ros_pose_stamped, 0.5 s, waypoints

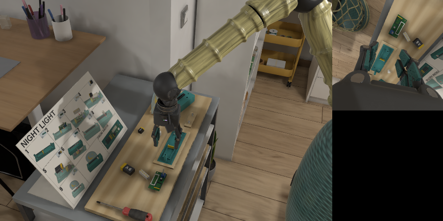R 614 156 177, 0 0 -100, 92 39 0, 57. Camera 174 845 1026, 41 -63 -66, -84 -54 0
pose: {position: {x: 0.6140, y: 0.1563, z: 0.1769}, orientation: {x: 0.551, y: 0.834, z: 0.000, w: 0.003}}
gripper: {position: 0.0567}

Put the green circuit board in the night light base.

pose: {position: {x: 0.6046, y: 0.2276, z: 0.1083}, orientation: {x: 0.624, y: 0.782, z: 0.003, w: 0.002}}
gripper: {position: 0.0569}
